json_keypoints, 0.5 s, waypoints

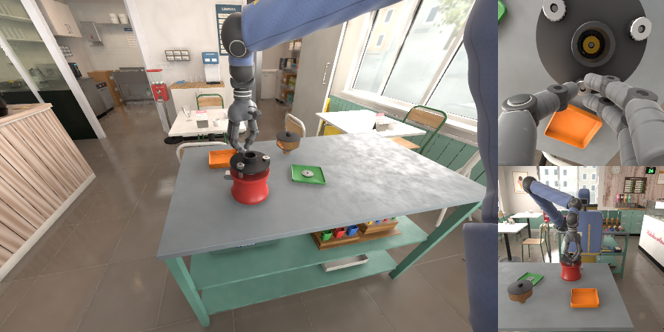R 724 -64 1029, 0 0 -100, -47 88 0, 6, tips 0 -15 176, 15 13 178, -15 13 177. Camera 143 -15 1336, 82 -10 -57, -12 -99 0
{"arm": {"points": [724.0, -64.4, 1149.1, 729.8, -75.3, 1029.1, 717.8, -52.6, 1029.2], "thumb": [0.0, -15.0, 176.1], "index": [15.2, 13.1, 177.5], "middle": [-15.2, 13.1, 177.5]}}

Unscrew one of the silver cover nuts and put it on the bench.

{"arm": {"points": [724.5, -61.8, 1146.9, 734.7, -62.4, 1027.0, 714.7, -60.5, 1026.9], "thumb": [0.0, -10.6, 174.5], "index": [15.2, 10.3, 176.8], "middle": [-15.2, 10.4, 176.7]}}
